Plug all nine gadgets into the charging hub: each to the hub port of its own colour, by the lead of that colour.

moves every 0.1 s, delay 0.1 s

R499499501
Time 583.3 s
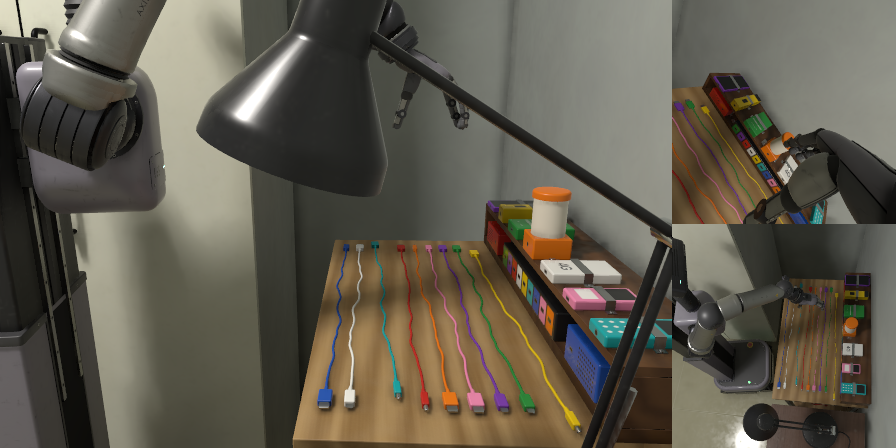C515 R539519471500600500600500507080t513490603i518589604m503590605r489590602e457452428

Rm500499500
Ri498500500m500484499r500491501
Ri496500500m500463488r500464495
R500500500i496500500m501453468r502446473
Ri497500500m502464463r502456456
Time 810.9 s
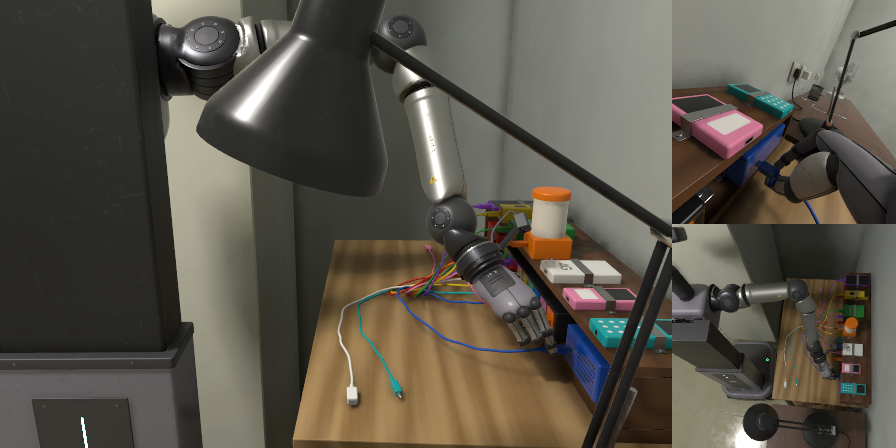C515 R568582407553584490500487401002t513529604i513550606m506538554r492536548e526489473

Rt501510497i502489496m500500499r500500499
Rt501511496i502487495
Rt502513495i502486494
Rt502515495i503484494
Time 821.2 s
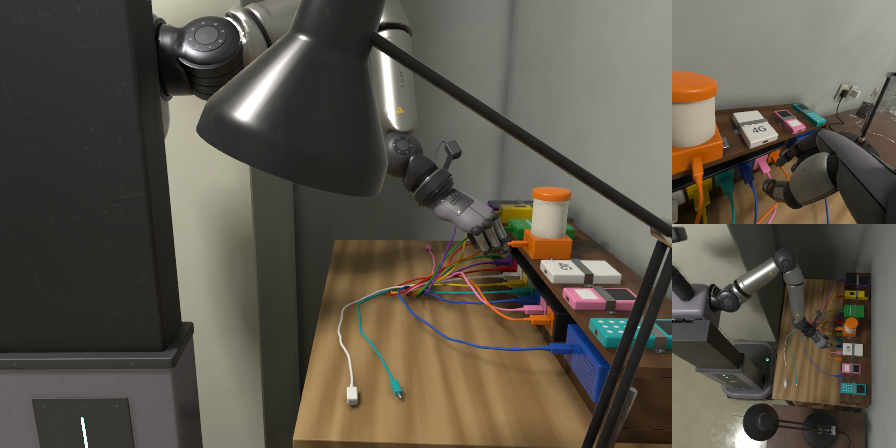C515 R561563449549584524549497413011t513523604i513556605m506537561r492534555e514466495

R490500589503466500500m500500501
R491507589503466500500e488497516
R491512589502466500500
R491516589502465500500
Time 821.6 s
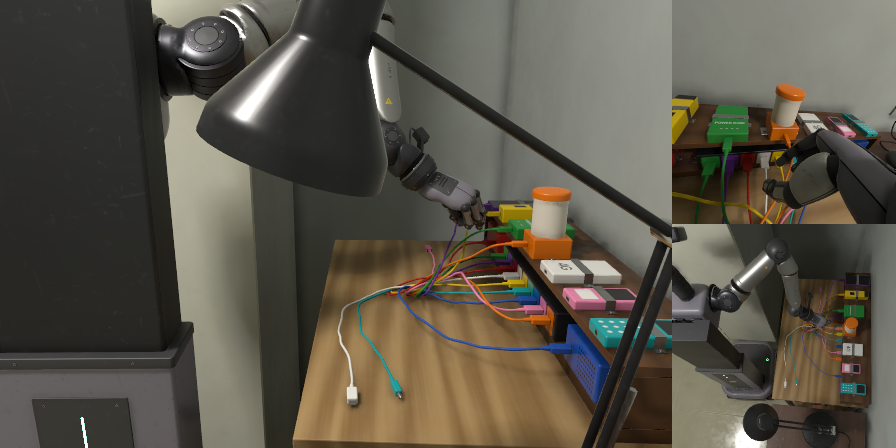C515 R558562478536583543577499436011t513523604i513556605m505537562r492534555e508460500

R491517589502465499500
R491518588502466499500
R491520583502468499500
R492522576502472500500
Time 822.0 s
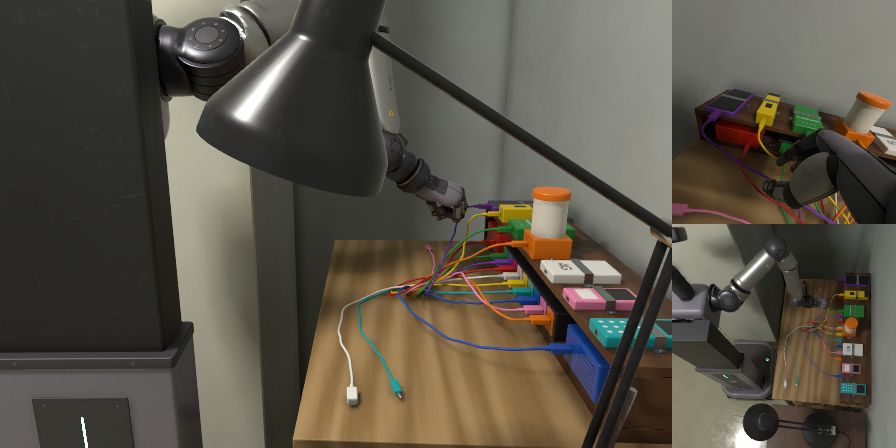C515 R555567507518582554595500469011t513523604i513556605m506537562r492534555e507463505

R493528560502479500500
R495532544501487500500
R496536529
R497534520e507534507
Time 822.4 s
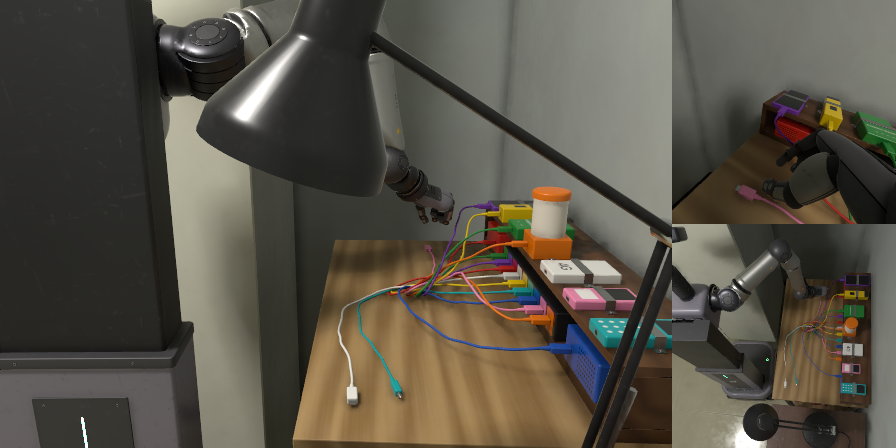C515 R553576528503581558600500495011t513523604i513556605m506537562r492534555e510471507

R498525511
hold
hold
R499500500
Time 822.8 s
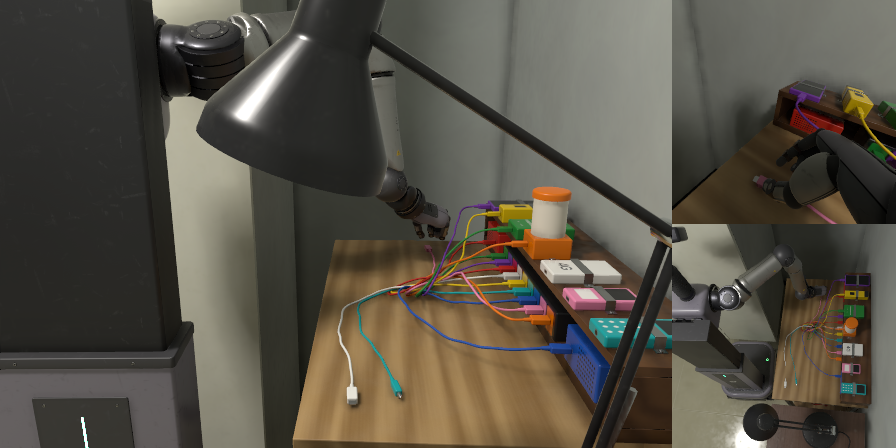C515 R552585533502581559600500497011t513523604i513556605m506537562r492534555e511479509

hold
hold
R499505500500499500500
R499511500
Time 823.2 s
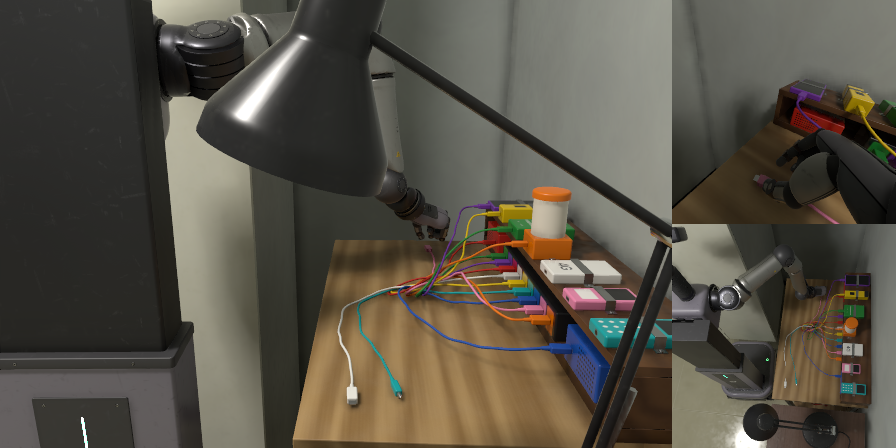C515 R552585533502581559600500497011t513523604i513556605m506537562r492534555e511480509

R499517499
R499518499
R500513499
hold
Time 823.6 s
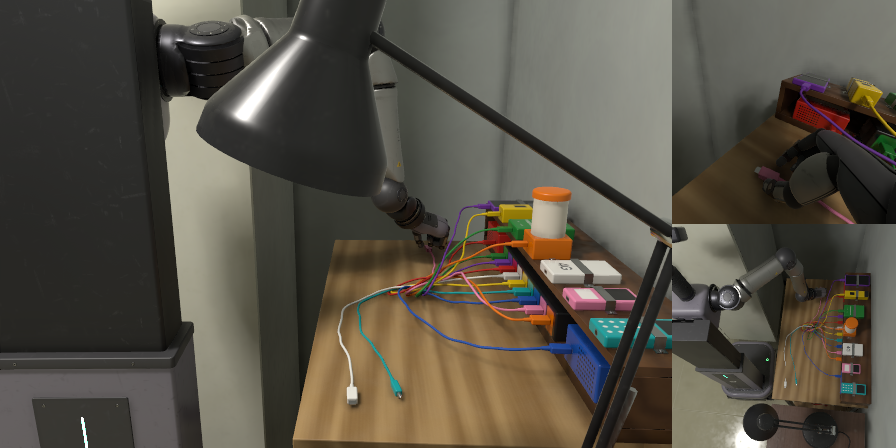C515 R552591533501581559600500498011t513523604i513556605m506537562r492534555e513484508

hold
hold
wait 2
R498501499500499500500t500503500i500497500
R498502499t500504500i500496500
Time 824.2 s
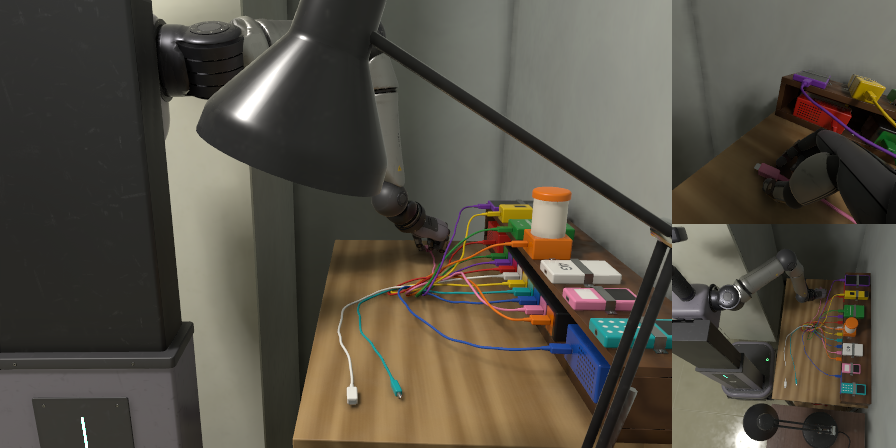C515 R552592533501581559600500498011t513523604i513556605m506537562r492534555e513486508

Ri500496500
Rt499504500i500496500
Rt499504500i500495500
R499500500500500500500t499504500i500495500
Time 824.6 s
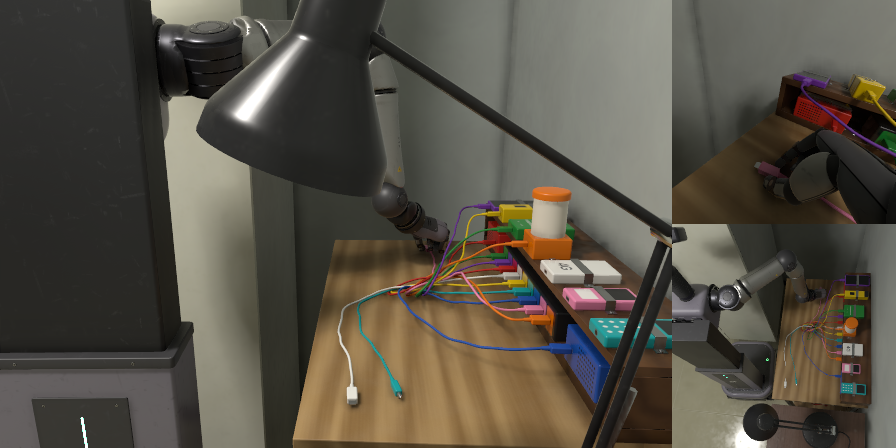C515 R552592533501581559600500499005t514526605i513553606m506537562r492534555e513486508

R500490500t499505500i501494500
R501478500t499503499i500496499
R503465500t500509497i501490496m500500499r500500499
R504457499t501510497i501490496m500500497r500500497
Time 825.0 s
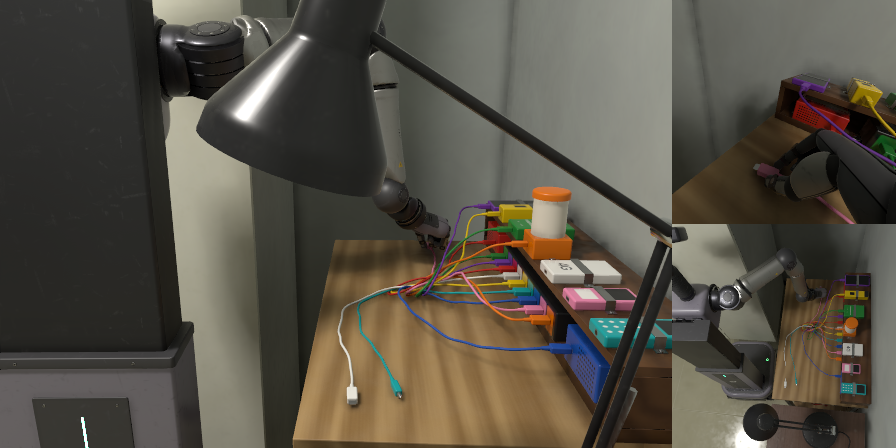C515 R552589533501581559600500499003t513528605i513550606m506537562r492534555e513484508

R504455492500503500500t501508497i501492497
R504457483500507500500i501493498m500500497
R503463465500515499500m500500497r500500498
R501470449500522499500r500500498
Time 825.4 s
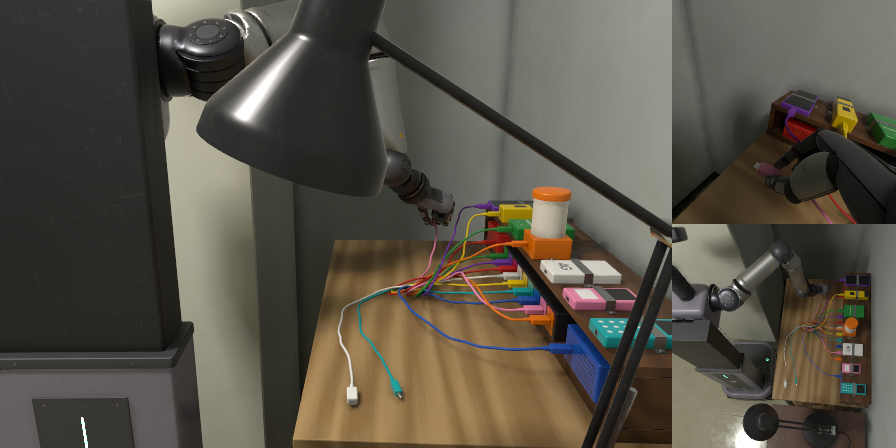C515 R554575530503581559600500495002t513528604i513550606m506537559r492534553e510472507

R500476435500528500500t501508498i501492497m500500497r500500498
R499479429500530500500t501510497i502490496r500500498
R498480427500531500500t501512496i502488495m500500498r500500498
R498481427500531499500t501514495i502487495m500500498r500500498e496488495
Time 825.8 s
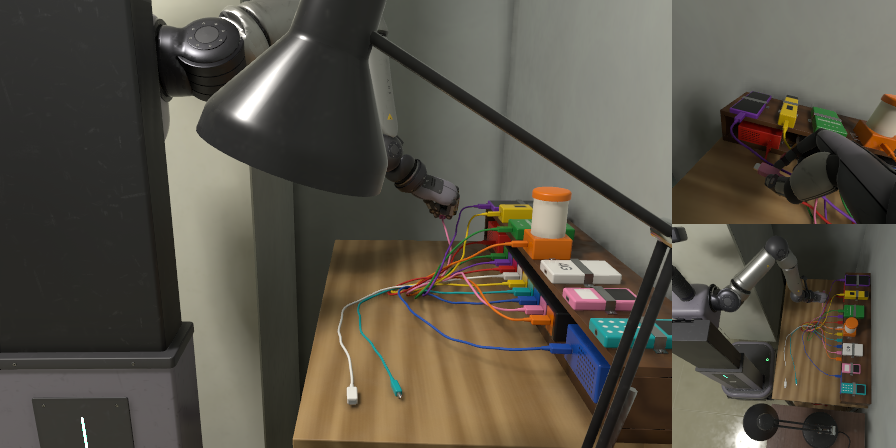C515 R555567510520581555594500466002t513528604i513549605m506537556r492534550e507463505

R498482427500531500500t502515495i502486495m500500498r500501498e497490495
R499484427500531500500t502517494i503484494m500500498e500492493
R500487426500532500500m500501498
R501491426500531500500r500501499
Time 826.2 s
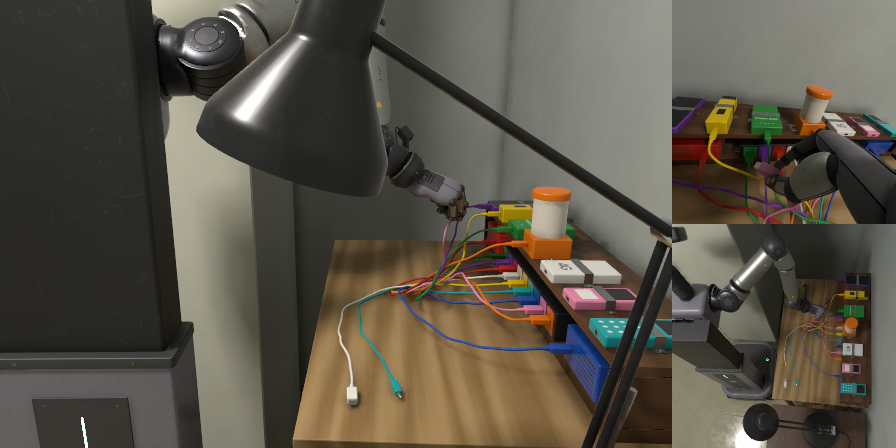C515 R555562486537581546577500437001t513529604i514549605m506537554r492535548e506459503

R501495426500531500500
R502498426499531500500t502511497i501489496
R503502426499530500500t501509497i500490496r499501499
R504505426499530499500t501508497i500492497
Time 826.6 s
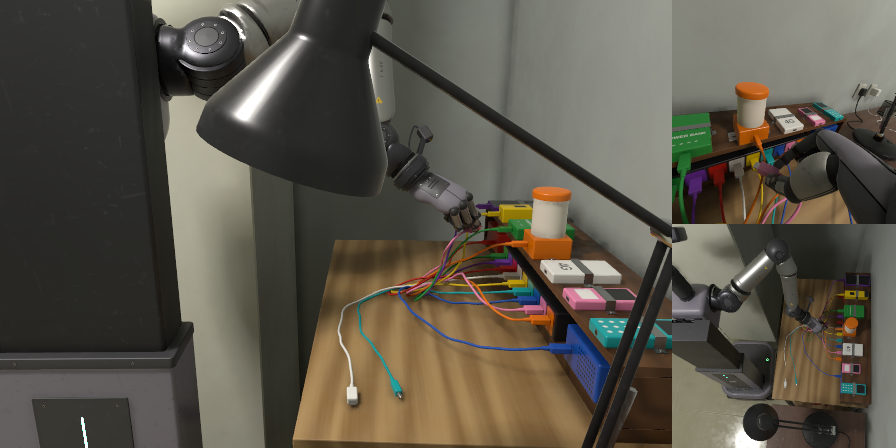C515 R556560462550581530551500414002t514529604i514549605m506538552r492535547e509460499

R504507427500529499500t501507498i501493498r500501500
R505508427500530500500i501493498
R505508427500530500500
R506508428499529500500t499508498m500500501
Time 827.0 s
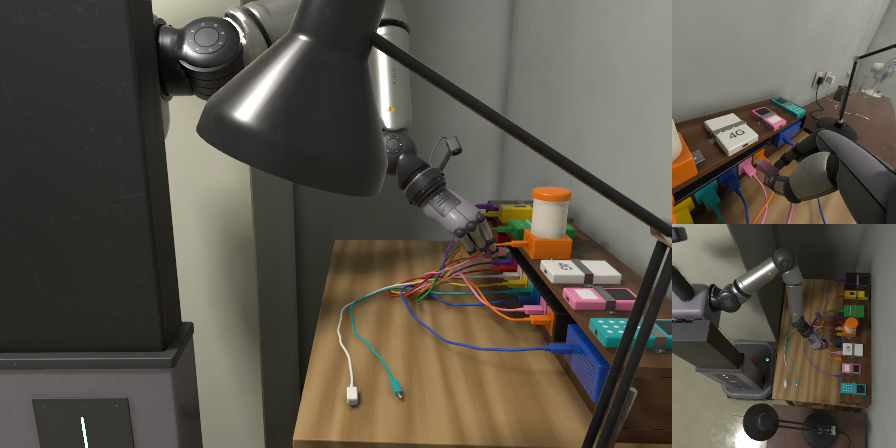C515 R558563438558581513521501402003t515528604i513550605m506538552r492536547e515465493

R509508436499525500500
R513509448499520500500
R520510466500513500500i501492497
R523510482t499510497i502490497
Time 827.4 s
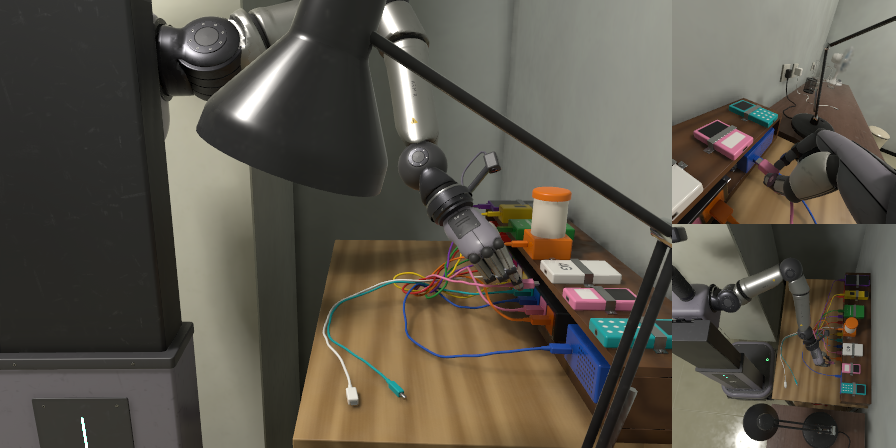C515 R561566418559581497494500400003t515528605i513550605m506538553r492537547e520472486

R518507493t499512496i502489496
R510503498t499511496i502491497m500500499
Rt498509497i501492497
Rt498507498i501493498
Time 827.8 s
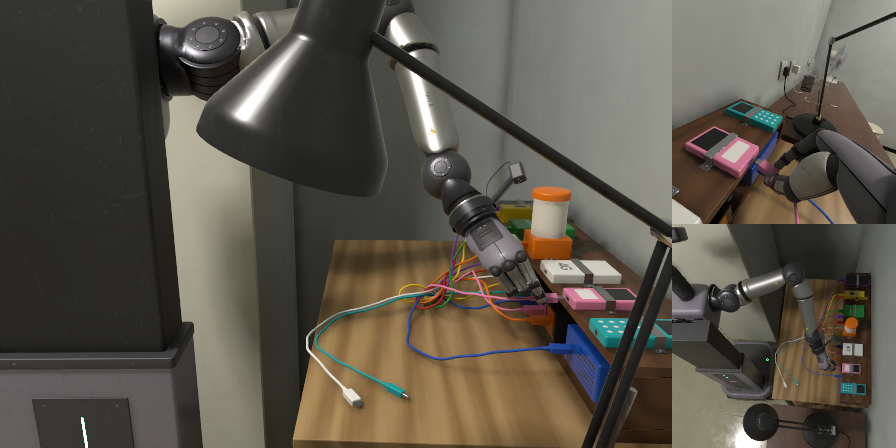C515 R567569414558581495490500400002t515529604i514549605m506538553r492537547e522478484

hold
Rm500500501
R500499501497498503500
R501498501493493508500
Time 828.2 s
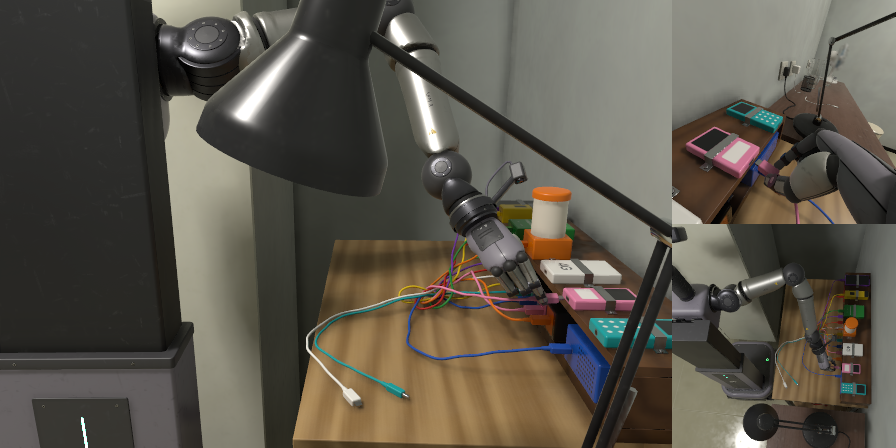C515 R567569414558581494490500400003t514528605i513550605m506538553r492537547e522478484

R502498501492491510500
R502498501494492508500
R503498500
R504498500
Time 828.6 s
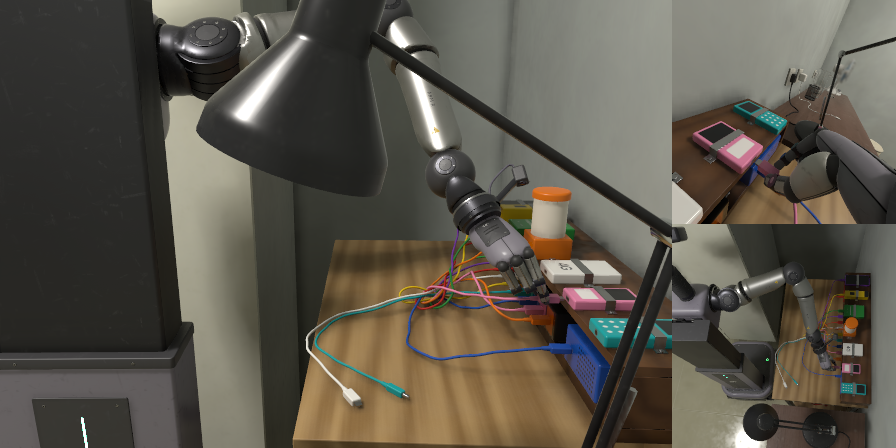C515 R567568414551586493499493400003t514528605i513550605m506538553r492537547e522479487

R505499500
R505500500
R505500500
Rt499509497i501492497
